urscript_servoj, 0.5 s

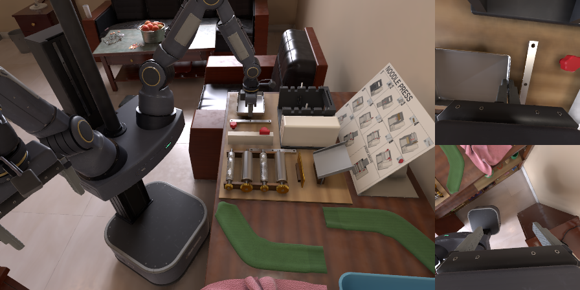R joints 49 1 36 80 -20 94 -16, 363 -405 394, 0 0 -100, 0 -100 0, 110. L joints 20 31 -23 112 -8 27 -6, 347 430 32, 0 0 -100, 44 -90 0, 2. Torso joints 509. Base. Camera 766 -461 786, -41 59 -69, 85 52 -6
servoj([0.8598, 0.0110, 0.6213, 1.4018, -0.3462, 1.6412, -0.2791]) # right
rq_move(0) # right
servoj([0.3469, 0.5339, -0.4019, 1.9467, -0.1430, 0.4774, -0.1055]) # left
rq_move(249) # left
set_torso([0.509])
set_base([0.000, 0.000, 0.0000])

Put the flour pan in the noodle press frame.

servoj([0.3219, 0.4974, -0.4160, 1.9486, -0.1552, 0.5146, -0.0936]) # left
rq_move(255) # left
set_base([0.000, 0.000, -0.0006])
